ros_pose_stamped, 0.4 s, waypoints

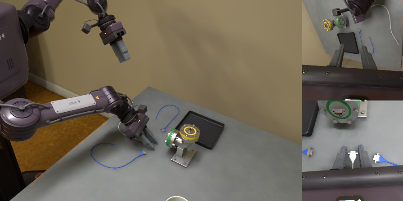R 596 203 16, 72 4 -69, 3 -100 -3, 24. L 421 296 297, 58 -13 -80, -70 42 -58, 35. Camera 819 -459 722, -28 76 -58, 92 39 7
right_pose: {position: {x: 0.5961, y: 0.2035, z: 0.0160}, orientation: {x: -0.921, y: -0.006, z: -0.390, w: 0.019}}
right_gripper: {position: 0.0239}
left_pose: {position: {x: 0.4212, y: 0.2957, z: 0.2972}, orientation: {x: -0.493, y: 0.812, z: -0.219, w: 0.224}}
left_gripper: {position: 0.0350}

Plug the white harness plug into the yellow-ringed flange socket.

right_pose: {position: {x: 0.5964, y: 0.2045, z: 0.0149}, orientation: {x: -0.921, y: -0.006, z: -0.390, w: 0.020}}
right_gripper: {position: 0.0004}
left_pose: {position: {x: 0.4217, y: 0.2960, z: 0.2969}, orientation: {x: -0.493, y: 0.812, z: -0.219, w: 0.224}}
